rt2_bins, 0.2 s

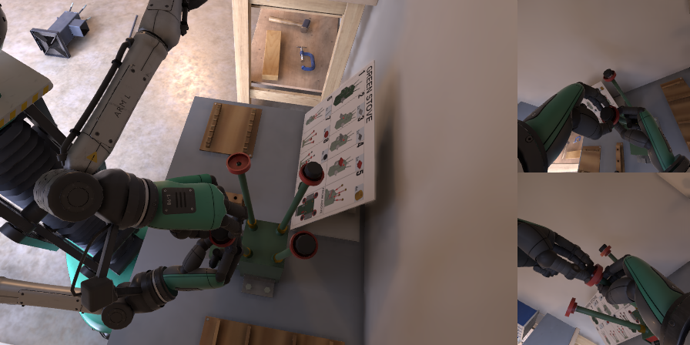R 494 113 346, -8 98 18, 99 7 8, 0, tips 17 48 121, 25 53 125, 5 43 121, -10 43 56, -22 42 51. L 492 84 399, 7 18 -98, -73 -66 -18, 28, tips 15 -27 124, 24 -70 126, 6 -70 125, -10 -40 66, -21 -39 60. Base. Camera 633 -29 883, -26 42 -87, 84 55 2

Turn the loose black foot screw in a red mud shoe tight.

0 128 128 128 128 128 128 255 128 128 128 128 128 128 128 128 128 128 128 128 128 128 128 128 129 128 129 131 113 194 128 127 128 128 129 128 128 128 128 128 128 128 128 128 128 128 128 128
